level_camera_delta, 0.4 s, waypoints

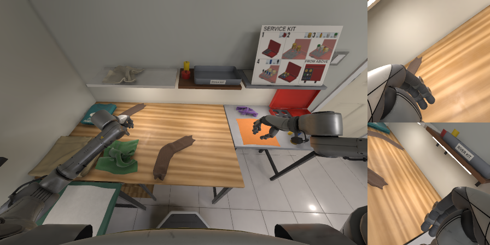R 376 495 363, -5 100 8, -51 -9 86, 20, tips 16 32 134, 25 68 135, 6 69 136, -11 70 131. L -340 605 477, 0 100 -1, 3 -1 -100, 40, tips 14 -23 134, 25 -79 135, 7 -79 135, -11 -79 131. Base. Head 0 48. Camera 737, 0 75 67, 100 0 0

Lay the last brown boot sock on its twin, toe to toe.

R500500500500500500499t500500500m500501500 L375528543507486501501t500500500i500500500m500500500 B500500500
